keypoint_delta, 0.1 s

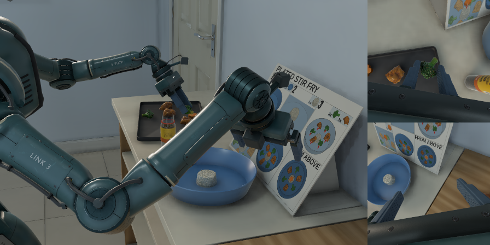R 177 391 853, 33 76 55, 85 1 -53, 110. L 10 513 1431, 56 80 -20, -33 -1 -94, 35. Base. Camera 611, 0 37 93, 100 -1 0

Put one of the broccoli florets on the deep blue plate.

R500500500 L523487471502500505498500495 B500500500
